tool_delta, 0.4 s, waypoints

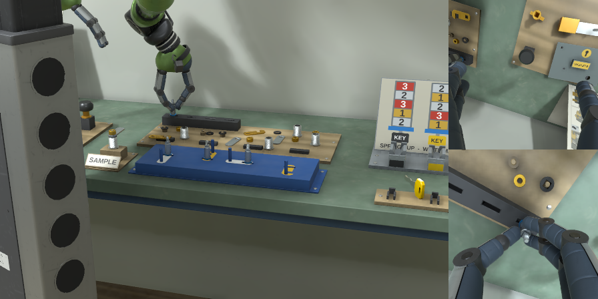R -135 499 1647, -4 100 -2, -94 -4 -32, 1, tips 0 -11 145, 12 8 147, -12 7 146. L -369 337 1614, 15 99 -2, -98 15 10, 126, tips 0 75 145, 12 -74 147, -12 -74 147. Base. Camera 552, -1 35 94, 100 1 0

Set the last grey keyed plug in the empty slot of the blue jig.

R528492461500500500499t500504498i500496499m500498498 L500500500500500500500 B500500500
